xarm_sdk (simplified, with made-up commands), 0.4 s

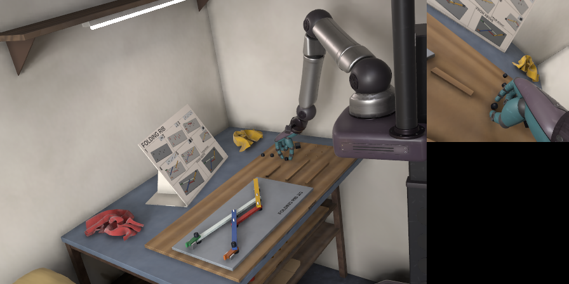R 485 -276 788, 0 0 -100, 98 -19 -1, 12, tips 15 27 125, 15 66 126, 6 43 74, -10 40 66, -21 39 59. Base. Camera -252 1378 1661, 50 -77 -38, -86 -47 -18
arm.set_servo_cartesian([485.4, -275.9, 788.3, -179.7, -0.1, 79.3])
arm.set_gripper_position(107)
arm.move_thumb(14.6, 27.4, 124.7)
arm.move_index(15.1, 66.0, 125.9)
arm.move_middle(6.4, 43.1, 74.0)
arm.move_ring(-9.7, 40.3, 65.9)
arm.move_little(-21.0, 39.2, 59.4)
base.move(0.0, 0.0, 0.0)

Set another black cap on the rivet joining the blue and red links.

arm.set_servo_cartesian([485.5, -275.6, 787.1, -179.7, -0.1, 79.3])
arm.set_gripper_position(25)
arm.move_thumb(14.7, 33.4, 124.7)
arm.move_index(15.0, 58.9, 125.9)
arm.move_middle(6.4, 43.2, 74.2)
arm.move_ring(-9.8, 40.4, 66.1)
arm.move_little(-20.7, 39.2, 59.4)
base.move(-0.1, 0.1, 0.0)
